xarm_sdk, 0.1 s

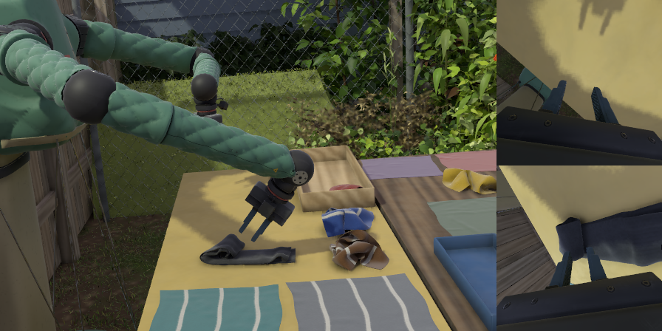R 709 -510 69, -60 12 -79, 78 -16 -61, 26. L 561 60 144, 0 0 -100, 63 -77 0, 45. Base. Camera 821 -2072 679, -6 96 -27, 100 4 -8
right.set_servo_cartesian([709.0, -510.3, 69.5, -142.5, 0.0, 78.4])
right.set_gripper_position(204)
left.set_servo_cartesian([561.4, 59.8, 144.1, -179.9, 0.0, 39.4])
left.set_gripper_position(350)
base.move(0.0, 0.0, 0.0)

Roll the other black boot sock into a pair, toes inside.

right.set_servo_cartesian([707.4, -509.4, 84.6, -151.3, -0.3, 77.8])
left.set_servo_cartesian([561.6, 59.9, 144.0, -179.9, 0.0, 39.4])
